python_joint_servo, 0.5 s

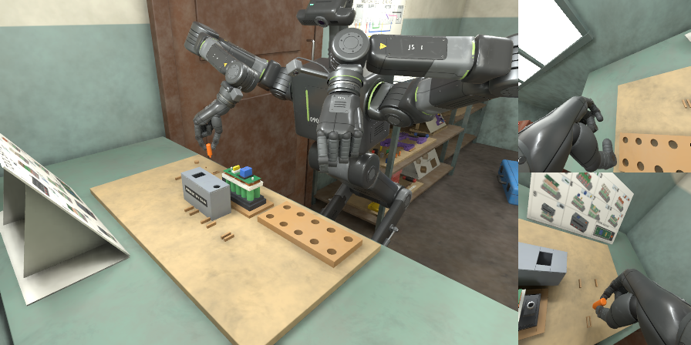R joints 135 35 -114 125 81 -92 122, 450 -161 123, 0 -1 -100, 80 -61 0, 1, tips 16 36 124, 16 60 125, 7 45 62, -10 42 56, -22 41 51. L joints 147 56 -116 117 82 -89 86, 484 285 209, 0 0 -100, -86 -50 1, 21, tips 16 -22 106, 17 -72 107, 6 -44 74, -10 -40 66, -21 -39 60. Torso joints 177. Base. Camera 952 608 468, -61 -67 -43, -74 68 -1
right.servo_j([2.354, 0.603, -1.982, 2.182, 1.412, -1.613, 2.137])
right.gripper.move(0.001)
right.move_thumb(0.016, 0.036, 0.124)
right.move_index(0.016, 0.060, 0.125)
right.move_middle(0.007, 0.045, 0.062)
right.move_ring(-0.010, 0.042, 0.056)
right.move_little(-0.022, 0.041, 0.051)
left.servo_j([2.571, 0.975, -2.031, 2.045, 1.431, -1.552, 1.497])
left.gripper.move(0.021)
left.move_thumb(0.016, -0.022, 0.106)
left.move_index(0.017, -0.072, 0.107)
left.move_middle(0.006, -0.044, 0.074)
left.move_ring(-0.010, -0.040, 0.066)
left.move_little(-0.021, -0.039, 0.060)
torso.move(0.177)
base.move(0.000, 0.000, 0.000)

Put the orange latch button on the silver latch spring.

right.servo_j([2.322, 0.316, -1.872, 1.944, 1.481, -1.598, 2.077])
right.gripper.move(0.000)
right.move_thumb(0.017, 0.049, 0.120)
right.move_index(0.018, 0.049, 0.122)
right.move_ring(-0.011, 0.042, 0.056)
right.move_little(-0.021, 0.041, 0.051)
left.servo_j([2.569, 0.974, -2.032, 2.047, 1.430, -1.551, 1.499])
left.move_index(0.016, -0.072, 0.107)
left.move_little(-0.021, -0.039, 0.059)
